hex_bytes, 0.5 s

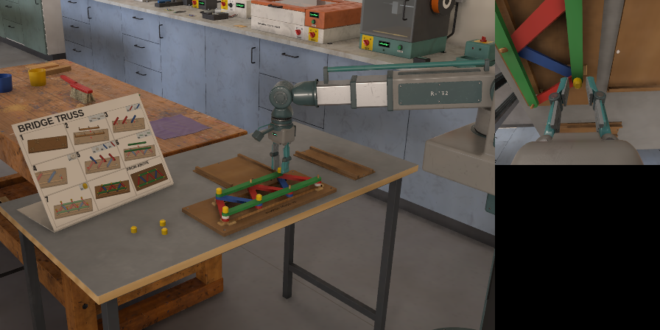R 107 725 1746, 0 100 0, -65 0 76, 30. Base. Camera 790, 0 38 92, 100 -1 0

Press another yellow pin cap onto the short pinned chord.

9338106BF8008008009FF800800800
